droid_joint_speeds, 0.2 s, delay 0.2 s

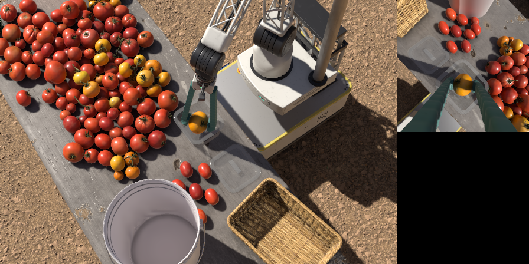R joints -21 0 126 -5 47 -16, 580 170 85, 16 -1 -99, 64 -76 11, 77. Torso joints 159. Camera 974 955 1895, -18 -38 -91, -82 56 -7

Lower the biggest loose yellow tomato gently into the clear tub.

[0.00, 0.04, 0.05, -0.01, -0.09, 0.01, 0.61, 0.000]
